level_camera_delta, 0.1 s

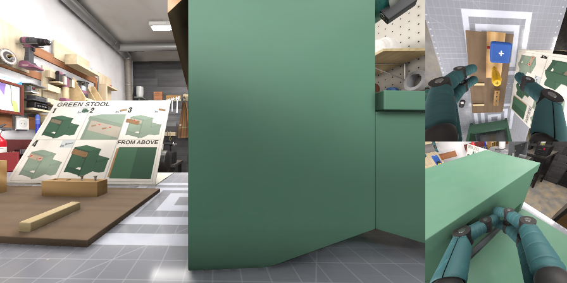R 166 -164 325, -68 47 56, 64 0 77, 0, tips 0 -2 142, 12 3 147, -12 1 146. L -556 -148 349, -5 99 9, 6 -9 99, 66, tips 0 42 146, 12 -41 147, -12 -41 147. Base. Head 25 0. Camera 1080, 0 0 100, 100 0 0

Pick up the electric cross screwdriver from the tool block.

R497500500500499500500t500497501i500495498m500499499 L491497499501502503499t500500500i500500500m500500500 B500500500 E500500
